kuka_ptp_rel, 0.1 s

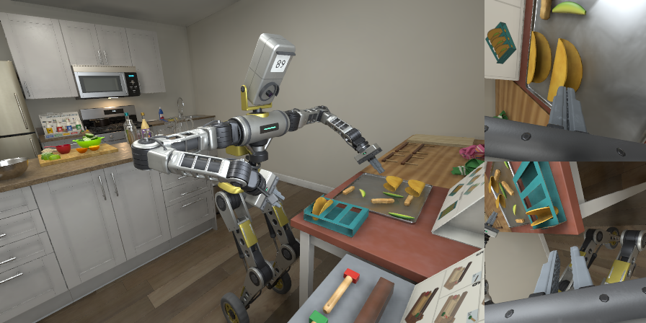R joints 90 86 -101 122 -52 55 -159, 334 -207 118, 2 74 -67, -2 -67 -74, 17. L joints 75 96 -95 122 -131 40 -40, 429 422 71, 67 4 -74, -74 -4 -67, 0. Torso joints 379. Base. Camera 785 -723 468, -74 61 -29, 65 76 -6

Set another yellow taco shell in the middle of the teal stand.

L: PTP_REL {A1 -0.78, A2 -0.71, A3 -0.86, A4 -0.61, A5 -2.01, A6 -1.01, A7 1.66}
L: GRIP(5.2)
